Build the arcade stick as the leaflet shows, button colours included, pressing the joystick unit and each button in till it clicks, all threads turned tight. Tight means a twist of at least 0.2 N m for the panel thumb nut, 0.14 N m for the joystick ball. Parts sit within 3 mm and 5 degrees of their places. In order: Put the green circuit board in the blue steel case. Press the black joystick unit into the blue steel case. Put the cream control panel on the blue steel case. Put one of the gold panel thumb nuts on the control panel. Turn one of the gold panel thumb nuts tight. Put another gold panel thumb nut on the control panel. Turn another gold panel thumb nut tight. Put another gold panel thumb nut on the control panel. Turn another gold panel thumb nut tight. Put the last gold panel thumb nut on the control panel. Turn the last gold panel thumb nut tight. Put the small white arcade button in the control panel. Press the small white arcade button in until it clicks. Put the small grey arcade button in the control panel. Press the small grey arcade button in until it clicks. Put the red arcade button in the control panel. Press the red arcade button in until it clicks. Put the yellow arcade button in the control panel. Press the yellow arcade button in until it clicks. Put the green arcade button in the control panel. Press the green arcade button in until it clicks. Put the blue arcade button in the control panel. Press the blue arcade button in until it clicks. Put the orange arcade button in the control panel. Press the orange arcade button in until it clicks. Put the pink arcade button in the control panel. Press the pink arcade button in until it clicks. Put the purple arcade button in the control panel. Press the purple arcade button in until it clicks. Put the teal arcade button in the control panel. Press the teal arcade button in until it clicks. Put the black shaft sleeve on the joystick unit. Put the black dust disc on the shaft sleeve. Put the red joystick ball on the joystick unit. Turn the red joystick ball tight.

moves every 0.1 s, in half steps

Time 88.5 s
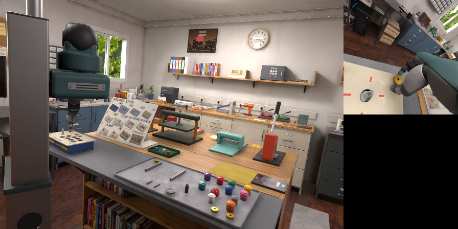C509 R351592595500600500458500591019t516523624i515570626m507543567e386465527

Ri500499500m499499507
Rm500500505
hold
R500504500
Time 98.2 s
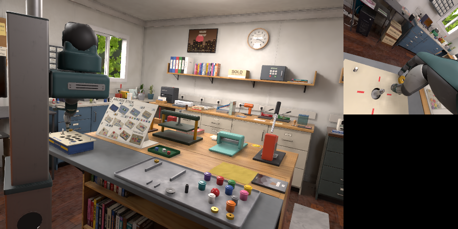C509 R349592590500600500456500590017t515524624i515569625m507543574e385463526

R521500521500506500500
R531502516500508500500
R538500507500506500500
R516500530500504500500i499495499
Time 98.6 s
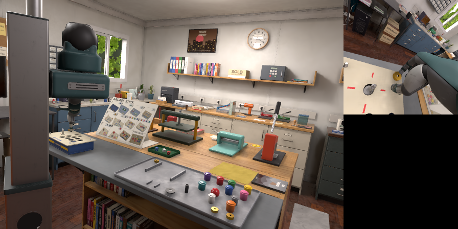C509 R354592593500600500459500591019t515524624i515574626m507543574e387463527

R488500555i500493499
R476500530500498500500i500497500
R478500491500496500500i501500500
R471498485500494500500t503504500i500501500
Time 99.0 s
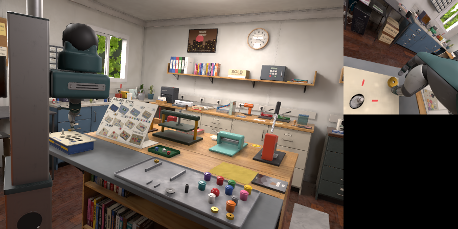C509 R351592598500600500459500591020t511521624i515568625m507543574e387467527

R464498493500494500500t506505500
R485500473
R514500448t506510499
R526498468502502501500t501504499
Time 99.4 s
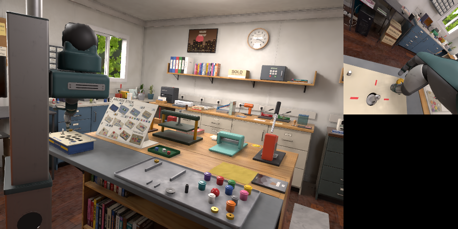C509 R348592591500600500456500590016t516525625i515569625m507543574e385464526

R525498506500504500500t499500500
R531502514500506500500t498498500
R537500509500506500500i500496500
R516500530
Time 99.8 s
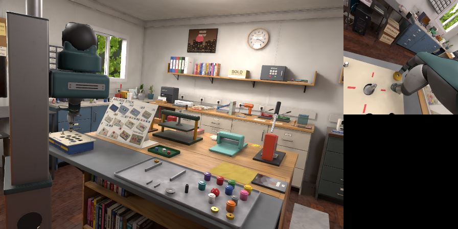C509 R354592593500600501459499591019t516525624i515574626m507543574e387463527

R488500553i500493499
R476500530i500497499
R478500491500496500500i499500500
R469498486500494500500i500501500
